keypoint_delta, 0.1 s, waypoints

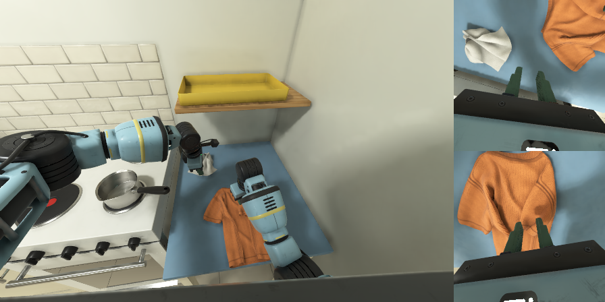R 72 574 358, 0 100 9, 91 -4 41, 26. L -113 480 449, 8 97 21, 12 20 -97, 28. Base. Head -3 40. Camera 1448, 0 64 76, 100 0 0

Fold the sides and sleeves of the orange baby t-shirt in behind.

R499502493497500504501501495 L501501500 B500500500
